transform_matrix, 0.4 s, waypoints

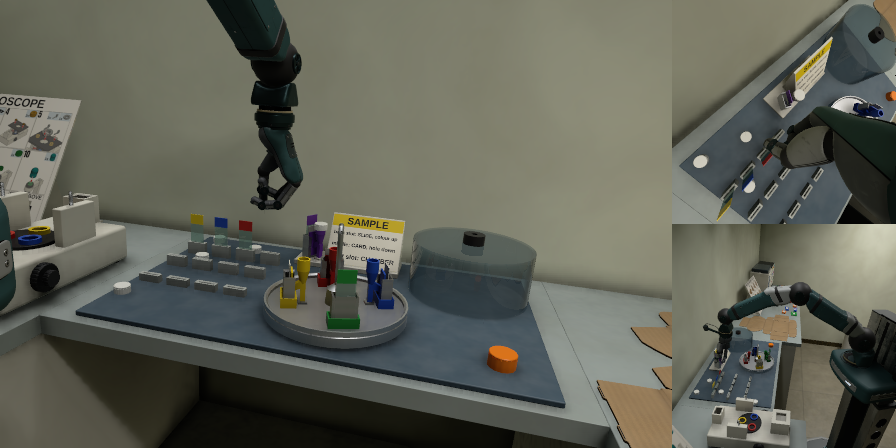R 655 -231 121, 19 57 -80, -23 -77 -60, 0, tips 39 51 118, 19 32 85, 5 45 116. Base. Camera -186 -270 313, 96 -12 -26, -10 -99 7
matrix: 0.955 -0.228 0.192 0.655 -0.297 -0.767 0.568 -0.231 0.018 -0.600 -0.800 0.121; gripper: 0.000; thumb: 0.039 0.051 0.118; index: 0.019 0.032 0.085; middle: 0.005 0.045 0.116
base: 0.000 0.000 0.000

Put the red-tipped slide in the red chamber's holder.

matrix: 0.941 -0.272 0.202 0.657 -0.339 -0.753 0.564 -0.229 -0.002 -0.599 -0.801 0.109; thumb: 0.037 0.050 0.119; index: 0.020 0.033 0.074
